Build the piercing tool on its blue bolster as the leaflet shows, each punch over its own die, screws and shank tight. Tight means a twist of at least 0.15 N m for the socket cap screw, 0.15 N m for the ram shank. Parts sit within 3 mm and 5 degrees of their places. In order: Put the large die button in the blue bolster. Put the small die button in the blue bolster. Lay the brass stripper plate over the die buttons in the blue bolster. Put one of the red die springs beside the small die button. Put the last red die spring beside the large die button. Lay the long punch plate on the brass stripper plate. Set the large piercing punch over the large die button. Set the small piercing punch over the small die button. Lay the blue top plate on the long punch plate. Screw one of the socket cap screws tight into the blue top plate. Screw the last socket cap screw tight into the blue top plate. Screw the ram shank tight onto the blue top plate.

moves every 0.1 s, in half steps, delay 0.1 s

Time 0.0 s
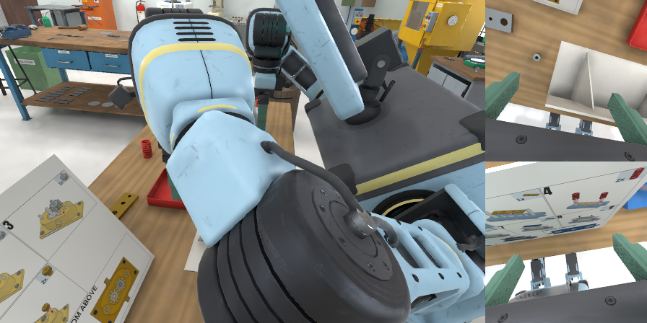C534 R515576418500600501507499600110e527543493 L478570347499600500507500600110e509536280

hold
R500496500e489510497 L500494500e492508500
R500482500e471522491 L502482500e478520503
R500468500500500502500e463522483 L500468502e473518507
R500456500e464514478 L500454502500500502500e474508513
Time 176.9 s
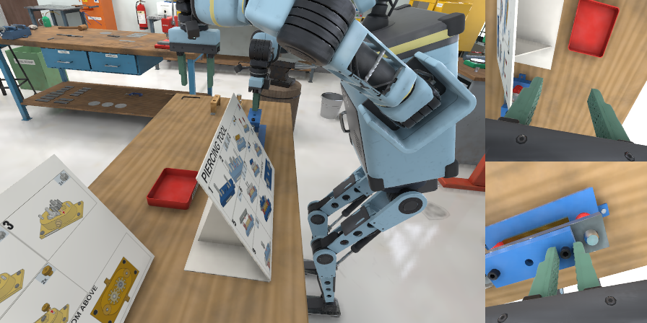C534 R517603500500600500502500600019e544553574 L473556424500600500401500512057e529513373

R500500500500390500500
R500500500500390500500
R500502500500390500500
R500500500501398502500
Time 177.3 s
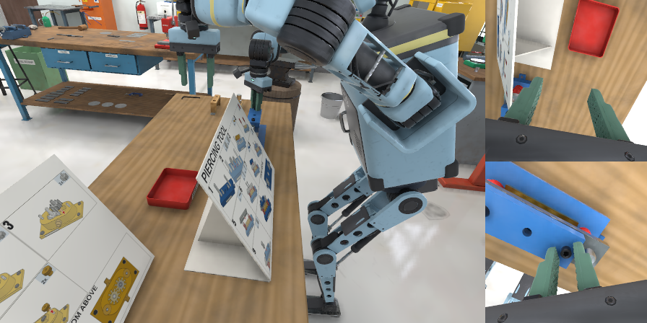C534 R517604500500600499428501569019e544553574 L473556424500600500401500512057e529513373

R500500500501436502500
hold
hold
R500500500500500500480
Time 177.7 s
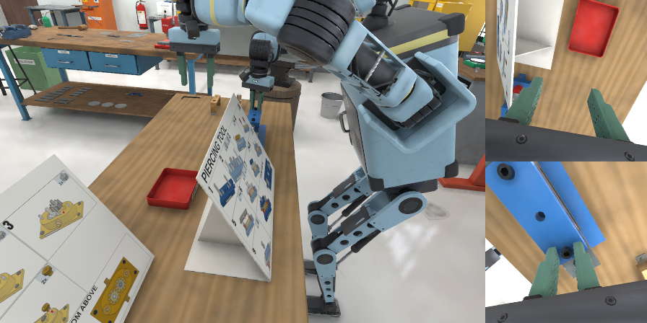C534 R517604500500600500411500546019e544553574 L473556424500600500401500512057e529513373

hold
hold
hold
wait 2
R500500500500546500500e499492498
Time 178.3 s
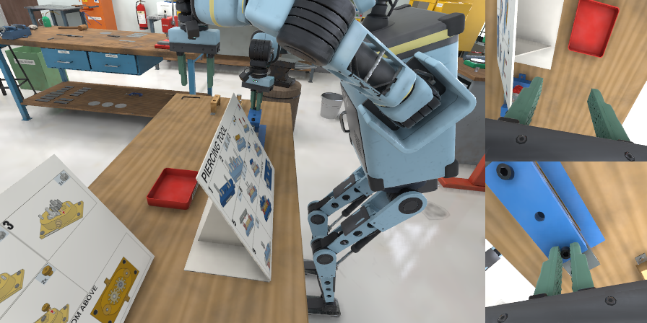C534 R517604500500600500411500546012e544553574 L473557424500600500401500512057e529513373

R500500500500592500500
R500500500499608498500
R500500500499610498500
R500500500500610500500e500496500
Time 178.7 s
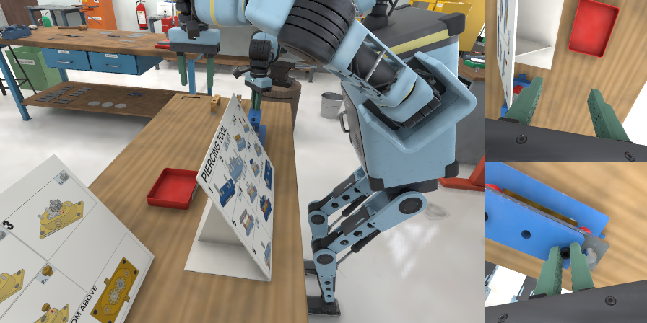C534 R517604500500600500457500590012e544553574 L473557424500600500401500512057e529513373

R500500500500610500500
R500500500500610500500
R500500500500612500500
R500500500500612500500e501494502
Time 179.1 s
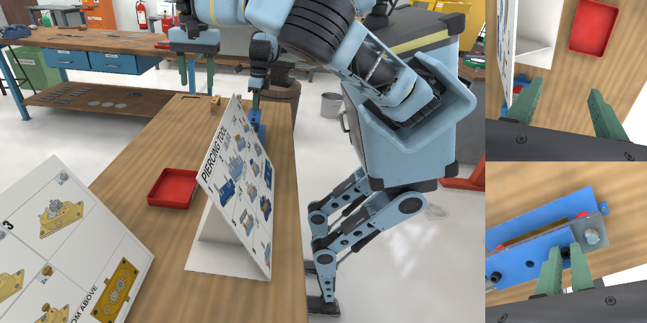C534 R517604500500600500538500593012e544553574 L473557424500600500401500512057e529513373

R501500502500610500500
R501500502500610500500
R501500502500610500500
R501500502498608501500e501496502
